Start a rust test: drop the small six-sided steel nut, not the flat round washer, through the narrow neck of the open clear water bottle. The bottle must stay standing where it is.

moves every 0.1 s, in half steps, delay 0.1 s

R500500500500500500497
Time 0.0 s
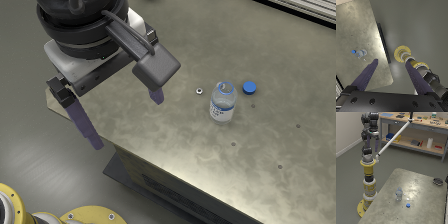C563 R481593290505599491424498435080e411554279

R504510510500498500500
R506524522499496498493
R510540539498492497500
R515552554497488495495
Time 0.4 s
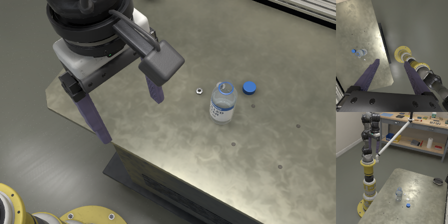C563 R482597293506599491426498433072e411554280

R518564564497486495500
R521572569499486494494
R521576572499484494500
R521576572499484494494
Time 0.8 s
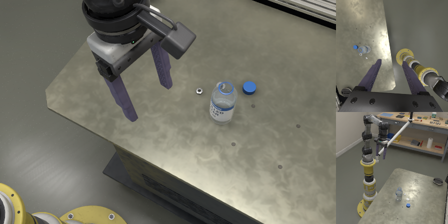C563 R487612308511599489433499426061e413555284

R521576572499484494500
R519576570499484494494
R521578569499484494500
R521578569499484494494
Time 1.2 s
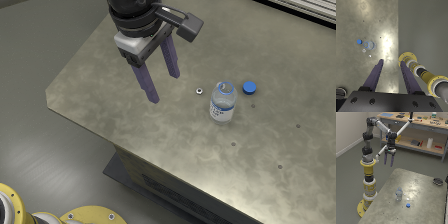C563 R491629323516598489443500418049e418558291

R520578567499484494500
R522578566499484494500
R522580566499484494500
R521582565498484492500
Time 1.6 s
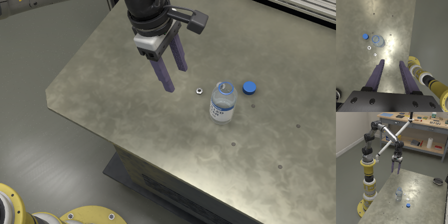C563 R496646338522597489453501412043e426564301

R521584562498484492500
R522586559499484494500
R521588557499484494500
R521590553499484494500
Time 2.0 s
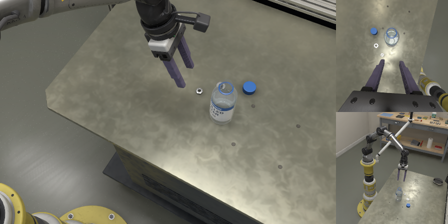C563 R500665352528596490464501407043e433573312

R519586542497486495500
R519578531497488495500
R514564519500490496500
R511546510501492497500
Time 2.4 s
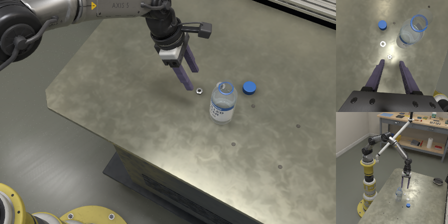C563 R504683360532594491474499403043e439585322

R507528503501494497500
hold
R500502500
hold
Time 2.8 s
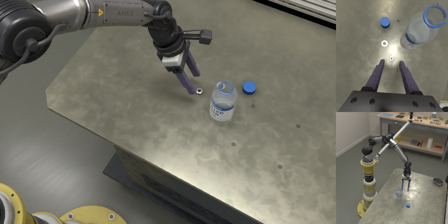C563 R506688361534594492477500403043e441589324

R500500500500500500490
R504508500
R511522498500502500494
R513534499
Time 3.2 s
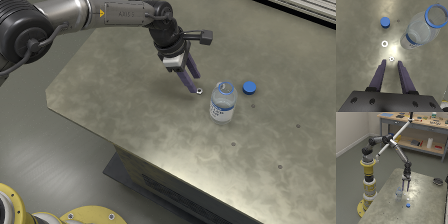C563 R506690361534594492477500403029e442589324

R515536498
R512530497
R508520498
R504512500
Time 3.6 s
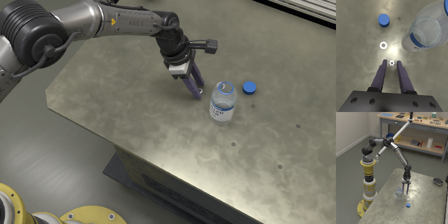C563 R509697361534594492476500403028e445594326

hold
hold
R500498500500500500497
R500498500500500500496
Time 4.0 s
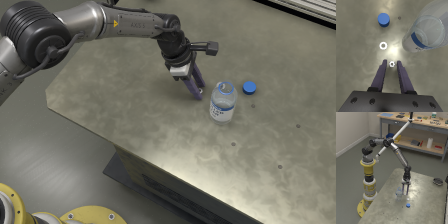C563 R509698361534594492476500403028e446595326

hold
R500500500500500500497
hold
R500500500500500500497
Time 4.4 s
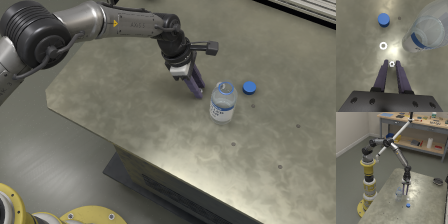C563 R509698361534594492476500403021e446595326

hold
R500500500500500500497
hold
R499500498500500500497
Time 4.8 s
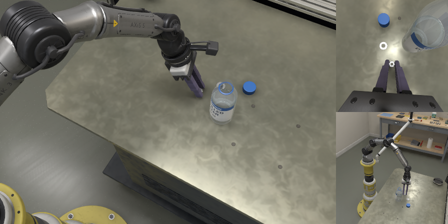C563 R509698361534594492476500403016e446595326

hold
R500500500
R500500500500500500496
R500500500500500500509
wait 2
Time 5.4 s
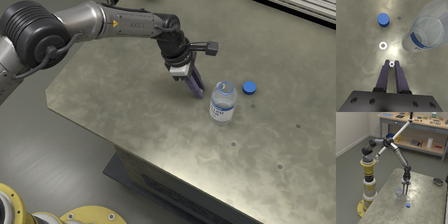C563 R509698360534594492476500403016e446595326

hold
R500482500
R500460500
R502436499500496500500
R503422498498490501500
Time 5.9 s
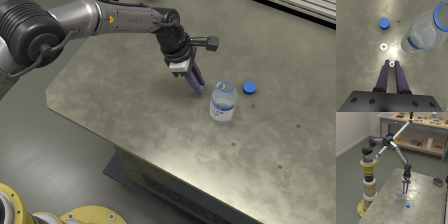C563 R509692360534594492477500403016e445593325

R507410493498488501500
R510406489500488500500
R513406483500488500500
R517406478500490500500
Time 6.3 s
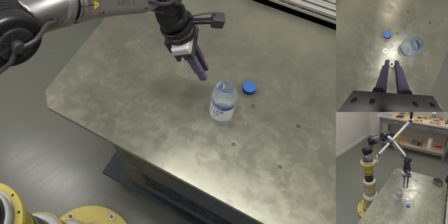C563 R511672359535594495486500401016e441583319

R524408471500490500500
R529418463499488498500
R536442455499488498500
R538468451500490500500
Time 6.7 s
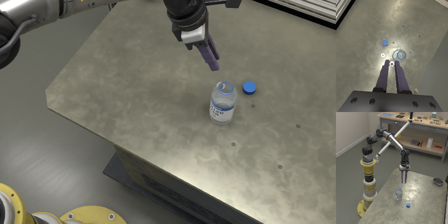C563 R517653352536593498494500400016e438576311

R529506463498492501500
R519532477
R509540488500498500500
R504532495
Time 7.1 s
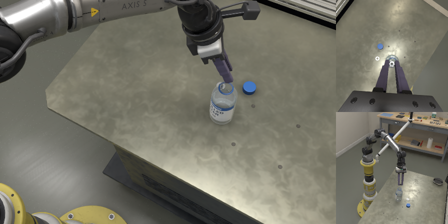C563 R522655344535594499499499400016e441575307

R502522499
R500514500
R500508500
hold
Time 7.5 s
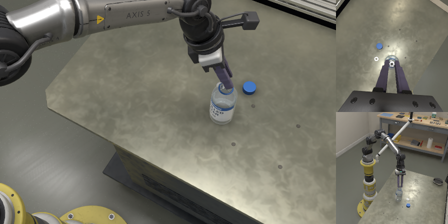C563 R523659344535594500500500400016e443577307

hold
hold
R500498500500500500515
R500498500500500500514
hold
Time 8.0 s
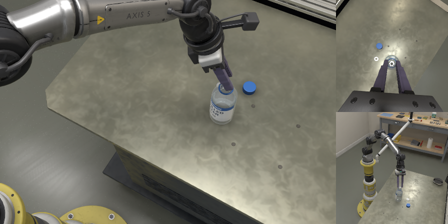C563 R523660344535594500500500400029e443577307

hold
R500490500500500500521
R498474501
R496452500500500500538
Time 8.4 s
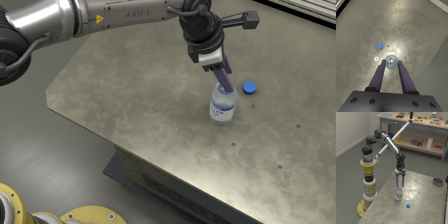C563 R523658344535594500500500400041e442577307

R491432501
R487422501500500500517
R482424502
R482432502
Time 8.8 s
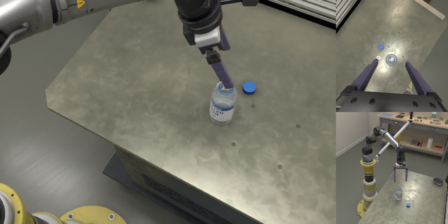C563 R520643344535594500500500400080e439573305

R484446500
R488468500
R496486500
hold
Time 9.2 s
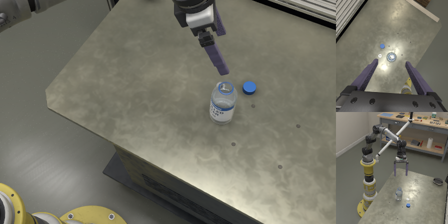C563 R517633344535594500500500400080e435569304

hold
hold
hold
hold
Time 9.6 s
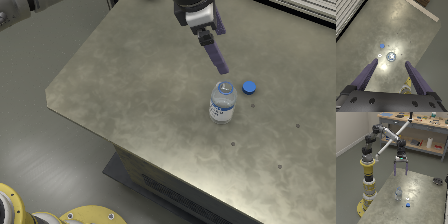C563 R517633344535594500500500400080e435569304

hold
hold
hold
hold
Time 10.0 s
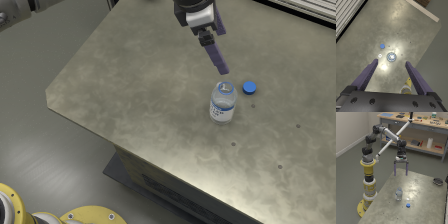C563 R517633344535594500500500400080e435569304

hold
hold
hold
hold
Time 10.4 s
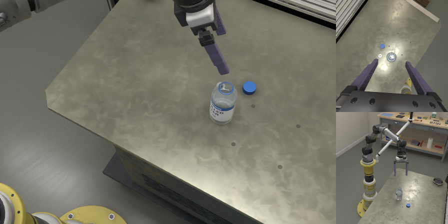C563 R517633344535594500499500400080e435569304

hold
hold
hold
hold
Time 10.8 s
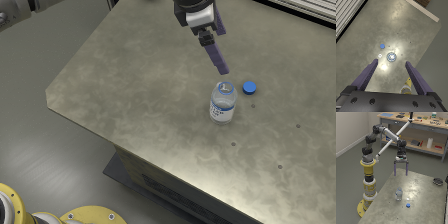C563 R517633344535594500500500400080e435569304

done
